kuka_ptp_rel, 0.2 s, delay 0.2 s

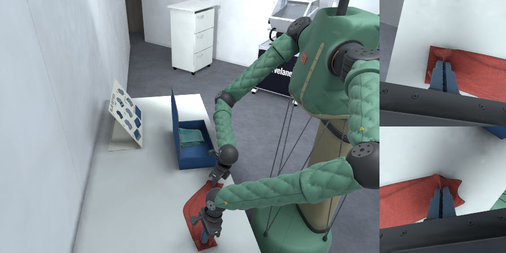R joints 46 5 -81 90 32 -103 126, 619 200 25, 20 -21 -96, -73 -69 0, 3. L joints 82 62 -121 97 67 -45 56, 727 504 26, 21 3 -98, 15 -99 0, 3. Torso joints 852. Base. Camera 884 1197 1013, -12 -83 -55, -99 14 0

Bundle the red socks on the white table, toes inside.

R: PTP_REL {A1 -0.06, A2 -0.06, A3 -0.03, A4 -0.03, A5 -0.07, A6 -0.01, A7 0.04}
R: GRIP(36.1)
L: PTP_REL {A1 -0.05, A2 0.04, A3 0.00, A4 0.08, A5 -0.11, A6 0.03, A7 0.10}
L: GRIP(36.2)
